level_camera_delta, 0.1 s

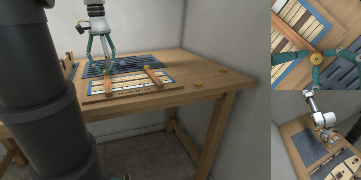R -136 205 549, 0 100 0, -43 0 90, 35, tips 0 -24 199, 21 12 200, -20 12 200. Base. Camera 1070, -3 49 87, 100 6 0

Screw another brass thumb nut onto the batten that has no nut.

R500500500500500500493t500504500i496498500m504498500 B500500500
